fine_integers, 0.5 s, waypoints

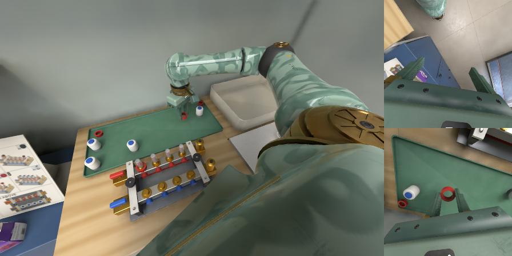R 449 -303 1005, -1 -2 -100, -17 99 -2, 33. L 204 463 1123, 0 1 -100, -50 87 0, 110. Base. Head -42 50. Camera 110 -52 1410, 48 -43 -77, -67 -74 0
44885,-30275,100463,2669,-31191,262,3276,20425,46277,112282,-8128,30281,99,11000,0,0,0,-7319,8718

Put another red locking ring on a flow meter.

34100,-13852,104976,-38,-31327,276,3037,20441,46299,112272,-8125,30276,88,11000,-1,-5,1,-7312,8715
